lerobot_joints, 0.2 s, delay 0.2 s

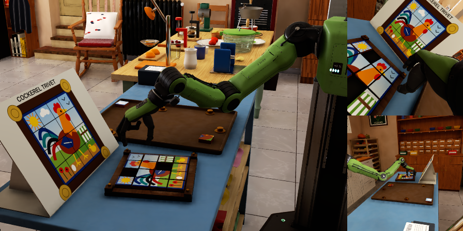R joints 45 31 72 -86 33, 636 -479 66, 3 -5 -100, 65 -76 5, 55, tips 15 12 124, 23 82 126, 6 82 125, -10 40 66. Torso joints 587. Base. Camera 1528 234 605, -78 -50 -37, -54 84 1
{"j1.pos": 44.6, "j2.pos": 30.5, "j3.pos": 72.3, "j4.pos": -86.4, "j5.pos": 33.3, "grip.pos": 58, "thumb_x.pos": 15.1, "thumb_y.pos": 11.8, "thumb_z.pos": 124.4, "index_x.pos": 23.5, "index_y.pos": 82.4, "index_z.pos": 125.6, "middle_x.pos": 6.2, "middle_y.pos": 82.2, "middle_z.pos": 125.2, "ring_x.pos": -9.9, "ring_y.pos": 40.1, "ring_z.pos": 66.5, "t1.pos": 586.8, "forward.pos": 0.0, "left.pos": 0.0, "turn_left.pos": 0.0}

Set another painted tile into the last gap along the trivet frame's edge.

{"j1.pos": 44.9, "j2.pos": 38.3, "j3.pos": 68.6, "j4.pos": -94.9, "j5.pos": 48.4, "grip.pos": 58, "thumb_x.pos": 15.1, "thumb_y.pos": 11.6, "thumb_z.pos": 124.4, "index_x.pos": 23.5, "index_y.pos": 82.0, "index_z.pos": 125.6, "middle_x.pos": 6.1, "middle_y.pos": 82.3, "middle_z.pos": 125.2, "ring_x.pos": -9.8, "ring_y.pos": 40.1, "ring_z.pos": 66.6, "t1.pos": 586.8, "forward.pos": 0.0, "left.pos": 0.0, "turn_left.pos": 0.0}
